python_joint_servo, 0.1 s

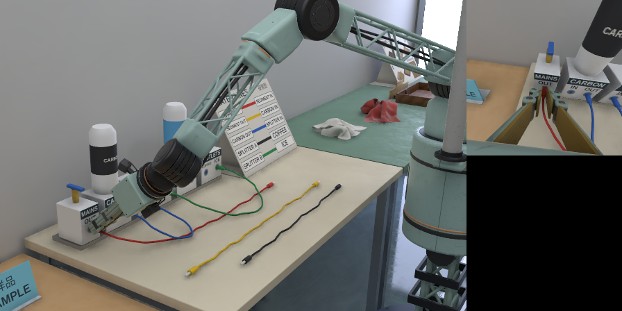R joints -66 67 71 107 -46 -58, 679 884 71, 76 1 -65, 1 -100 0, 12. Torso joints 165. Camera -372 1886 748, 51 -80 -32, -84 -55 2
arm.servo_j([-1.151, 1.164, 1.238, 1.862, -0.803, -1.013])
arm.gripper.move(0.012)
torso.move(0.165)

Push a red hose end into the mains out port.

arm.servo_j([-1.152, 1.166, 1.236, 1.860, -0.808, -1.005])
arm.gripper.move(0.029)
